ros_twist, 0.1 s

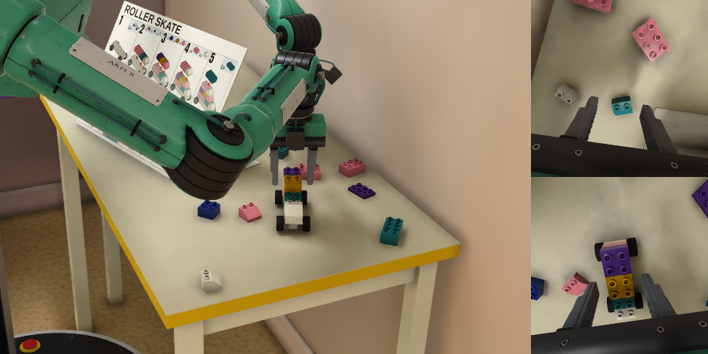R 522 84 75, 1 0 -100, 99 14 1, 54. L 508 314 73, -1 0 -100, -68 -73 1, 54. Base. Camera 585 -1294 799, -7 88 -47, 100 10 3

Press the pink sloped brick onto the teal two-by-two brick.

right_twist: {linear: {x: -0.099, y: -0.031, z: 0.105}, angular: {x: -0.01, y: 0.00, z: 0.65}}
right_gripper: {position: 0.054}
left_twist: {linear: {x: 0.048, y: -0.081, z: -0.010}, angular: {x: 0.00, y: 0.00, z: 0.74}}
left_gripper: {position: 0.054}
cmd_vel: {linear: {x: 0.000, y: 0.000}, angular: {z: 0.00}}
